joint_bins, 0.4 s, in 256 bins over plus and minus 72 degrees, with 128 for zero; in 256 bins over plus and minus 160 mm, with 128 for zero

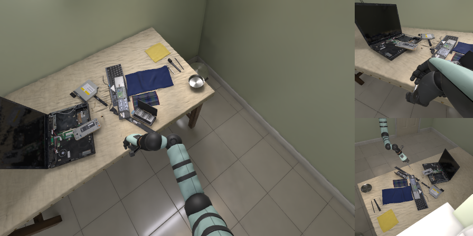R joints 15 13 86 -66 -51 65, 493 96 829, -12 54 -83, 99 5 -12, 29, tips 15 25 125, 23 70 125, 5 69 126, -11 40 66, -27 37 60. Torso joints 396. Base. Camera 246 -34 1576, 30 -22 -93, -59 -81 0

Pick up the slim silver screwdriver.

121 109 147 166 126 149 50 128 131 127 128 125 128 128 125 127 128 128 126 128 128 128 128 128 128 128
